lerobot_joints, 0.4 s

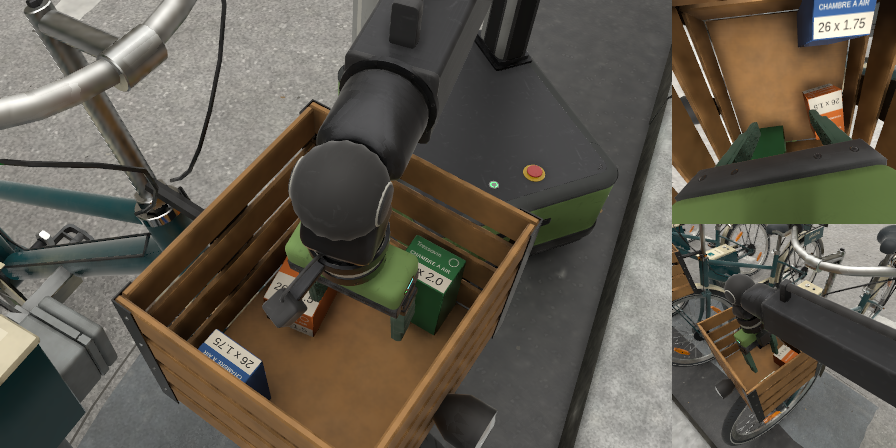R joints 42 364 1 -102 6, 667 -559 810, -14 15 -98, -75 -66 1, 84. Torso joints 561. Camera 1010 -717 1469, -55 21 -81, 34 94 1
{"j1.pos": 42.4, "j2.pos": 364.2, "j3.pos": 0.8, "j4.pos": -101.6, "j5.pos": 6.4, "grip.pos": 77, "t1.pos": 560.8}

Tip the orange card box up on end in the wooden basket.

{"j1.pos": 46.5, "j2.pos": 372.1, "j3.pos": -2.1, "j4.pos": -103.2, "j5.pos": -7.1, "grip.pos": 77, "t1.pos": 560.7}
